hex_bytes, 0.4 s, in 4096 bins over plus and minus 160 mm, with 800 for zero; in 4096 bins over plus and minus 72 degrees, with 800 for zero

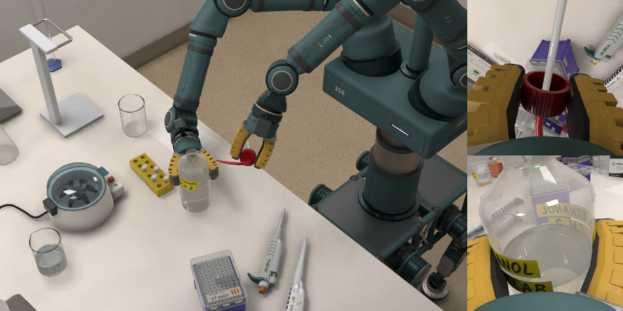R -123 1367 1263, 21 0 -98, -98 0 -21, 66. L 6 1246 1208, -39 82 -41, 92 31 -24, 34. Camera 2375, -2 72 70, 100 2 0

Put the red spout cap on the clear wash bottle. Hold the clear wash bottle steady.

7E06427E4A1880080456572B6305DA9916A39C6F7F
